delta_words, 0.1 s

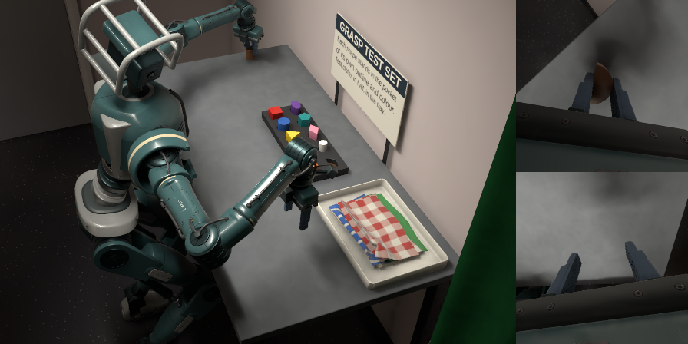R 99 1083 1073, -2 100 2, 49 2 -87, 65. L -21 1201 2124, 14 96 23, 85 0 -53, 25. Base. Camera 1247, 0 66 75, 100 0 0

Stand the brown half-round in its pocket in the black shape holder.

L right 2 up 16 near 13 ccw 2 close 24 B500500500
